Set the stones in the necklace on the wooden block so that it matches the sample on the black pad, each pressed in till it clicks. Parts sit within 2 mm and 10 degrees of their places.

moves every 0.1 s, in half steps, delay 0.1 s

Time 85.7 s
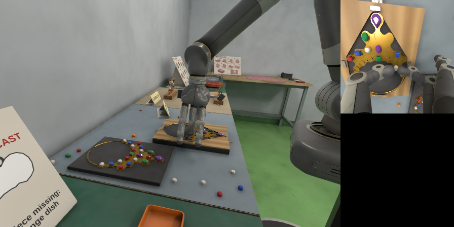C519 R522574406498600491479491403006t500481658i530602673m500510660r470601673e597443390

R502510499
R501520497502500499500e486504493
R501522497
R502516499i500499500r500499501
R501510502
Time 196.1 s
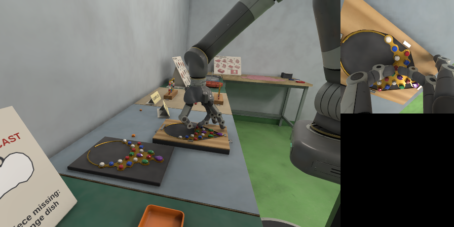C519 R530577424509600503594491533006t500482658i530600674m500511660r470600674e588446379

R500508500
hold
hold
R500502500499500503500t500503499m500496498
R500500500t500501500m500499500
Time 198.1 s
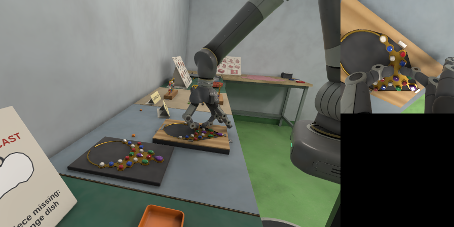C519 R533578425499600501594501533013t500481656i530622659m500517659r470622659e594443382

R504506503t500483504i500501499m500517501r500502498
R505494502t500474508i500501499m500530509
R501472502t500467512i500502498m500530509
R499450498t500471510m500512507r500501499
R509430496t500493503m500499502
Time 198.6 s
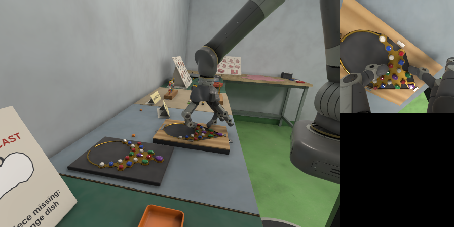C519 R534573425500600501594500533067t500456665i530624658m500546668r470624657e599442382

R520418491t500506499m500494501
R531414485t500509499
R540418481t500508498
R543426480t500503499m500499500
R542438480
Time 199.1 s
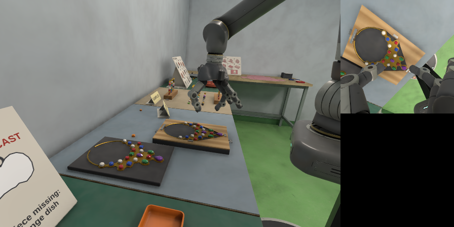C519 R540553422499600501594500533062t500456667i530625657m500541669r470624657e619437385

R534458482
R523476487
R511488495
hold
R500500500
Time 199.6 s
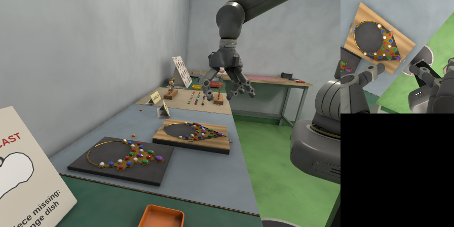C519 R548543419500600501594500533061t500457667i530625657m500541669r470624657e635436388

Rt500501500
hold
hold
hold
hold
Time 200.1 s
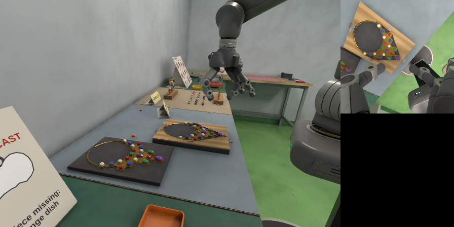C519 R548543419500600501594500533060t500457667i530625657m500541669r470624657e634436388

hold
hold
hold
hold
hold
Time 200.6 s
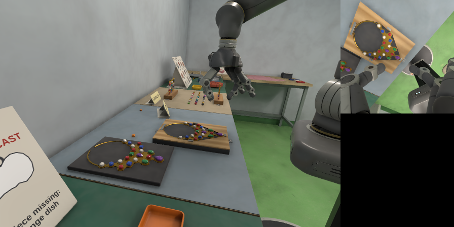C519 R548543419500600501594500533060t500457667i530625657m500541669r470624657e634436388

done
